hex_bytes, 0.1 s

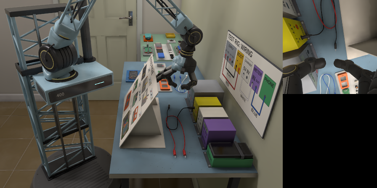R 191 555 1063, -10 99 7, -95 -12 28, 19, tips 0 -22 158, 30 124 157, 0 20 160, -30 125 157. Base. Camera 683, 0 49 87, 100 -1 0

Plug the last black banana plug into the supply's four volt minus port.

8178358CB8028087F7E01800800800800800800800800800800800800800800800
